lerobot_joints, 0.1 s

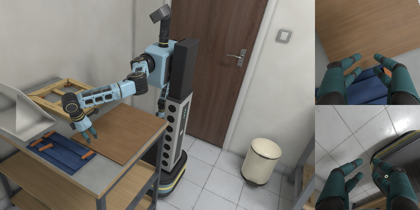R joints 22 32 -118 57 -162 20 130, 149 -281 373, 0 0 -100, -83 56 0, 20, tips 19 -18 131, 19 18 131, -19 18 131, -19 -18 131. L joints 76 128 -89 75 -74 100 104, 57 667 911, -10 -29 -95, -93 37 -2, 27, tips 19 22 131, 19 -22 131, -19 -22 131, -19 21 131. Torso joints 631. Base. Camera -586 1259 1634, 38 -76 -53, -87 -49 8
{"right_j1.pos": 22.2, "right_j2.pos": 32.3, "right_j3.pos": -117.8, "right_j4.pos": 57.4, "right_j5.pos": -161.8, "right_j6.pos": 20.0, "right_j7.pos": 130.3, "right_grip.pos": 18, "right_thumb_x.pos": 18.6, "right_thumb_y.pos": -17.9, "right_thumb_z.pos": 131.3, "right_index_x.pos": 18.6, "right_index_y.pos": 18.0, "right_index_z.pos": 131.3, "right_middle_x.pos": -18.6, "right_middle_y.pos": 18.0, "right_middle_z.pos": 131.3, "right_ring_x.pos": -18.6, "right_ring_y.pos": -18.0, "right_ring_z.pos": 131.3, "left_j1.pos": 76.5, "left_j2.pos": 128.4, "left_j3.pos": -89.3, "left_j4.pos": 74.5, "left_j5.pos": -74.1, "left_j6.pos": 100.1, "left_j7.pos": 103.7, "left_grip.pos": 24, "left_thumb_x.pos": 18.6, "left_thumb_y.pos": 21.6, "left_thumb_z.pos": 131.1, "left_index_x.pos": 18.6, "left_index_y.pos": -21.8, "left_index_z.pos": 131.2, "left_middle_x.pos": -18.6, "left_middle_y.pos": -22.0, "left_middle_z.pos": 131.1, "left_ring_x.pos": -18.6, "left_ring_y.pos": 21.4, "left_ring_z.pos": 131.0, "t1.pos": 631.1, "forward.pos": 0.0, "left.pos": 0.0, "turn_left.pos": 0.0}

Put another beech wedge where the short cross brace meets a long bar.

{"right_j1.pos": 22.3, "right_j2.pos": 32.3, "right_j3.pos": -117.8, "right_j4.pos": 57.4, "right_j5.pos": -161.8, "right_j6.pos": 20.0, "right_j7.pos": 130.2, "right_grip.pos": 18, "right_thumb_x.pos": 18.6, "right_thumb_y.pos": -18.0, "right_thumb_z.pos": 131.3, "right_index_x.pos": 18.6, "right_index_y.pos": 18.0, "right_index_z.pos": 131.5, "right_middle_x.pos": -18.6, "right_middle_y.pos": 18.0, "right_middle_z.pos": 131.5, "right_ring_x.pos": -18.6, "right_ring_y.pos": -18.0, "right_ring_z.pos": 131.5, "left_j1.pos": 77.0, "left_j2.pos": 127.9, "left_j3.pos": -93.1, "left_j4.pos": 61.9, "left_j5.pos": -71.8, "left_j6.pos": 99.1, "left_j7.pos": 104.8, "left_grip.pos": 24, "left_thumb_x.pos": 18.6, "left_thumb_y.pos": 21.6, "left_thumb_z.pos": 131.1, "left_index_x.pos": 18.6, "left_index_y.pos": -21.8, "left_index_z.pos": 131.2, "left_middle_x.pos": -18.6, "left_middle_y.pos": -21.9, "left_middle_z.pos": 131.2, "left_ring_x.pos": -18.6, "left_ring_y.pos": 21.5, "left_ring_z.pos": 130.9, "t1.pos": 631.1, "forward.pos": -0.1, "left.pos": 0.0, "turn_left.pos": 0.0}
